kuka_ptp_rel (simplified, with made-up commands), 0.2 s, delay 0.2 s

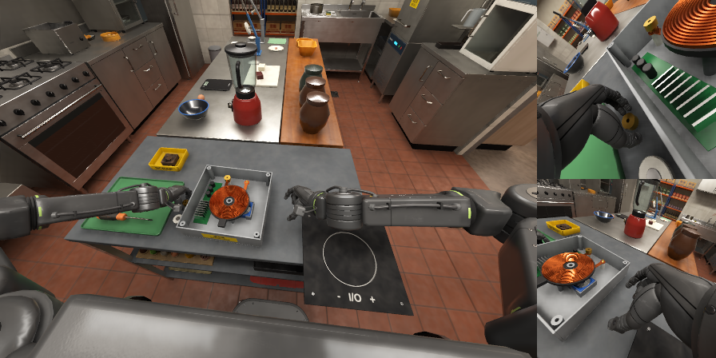R joints 77 46 -103 134 26 -57 106, 403 -24 153, -6 43 -90, 99 16 1, 40, tips 12 3 105, 13 75 105, 5 36 62, -8 34 56, -17 33 50. L joints 76 74 -119 104 24 -28 74, 461 371 16, 0 0 -100, -100 5 0, 40, tips 13 -13 104, 20 -65 105, 5 -66 105, -9 -34 56, -18 -33 50. Torso joints 825. Base. Head 6 51. Camera 129 9 629, 62 6 -78, 10 -99 0

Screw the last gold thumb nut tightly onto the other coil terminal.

R: GRIP(39.8)
L: PTP_REL {A1 0.02, A2 -0.04, A3 0.01, A4 0.02, A5 0.03, A6 -0.06, A7 0.00}
L: GRIP(20.9)
L: SET_index({index_x 0.1, index_y -1.1, index_z -0.4})
L: SET_middle({middle_x 0.0, middle_y -1.1, middle_z -0.4})
